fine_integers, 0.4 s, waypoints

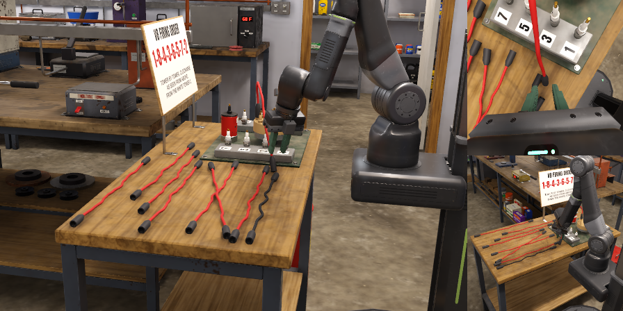R 393 27 79, 20 -23 -95, -84 -54 -5, 28. Base. Camera 190 1677 576, 19 -94 -30, -98 -20 2
39252,2725,7871,26362,-14464,4438,2839,0,0,0

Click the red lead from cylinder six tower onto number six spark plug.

40439,1677,3261,24874,-16033,3010,2839,-16,12,0
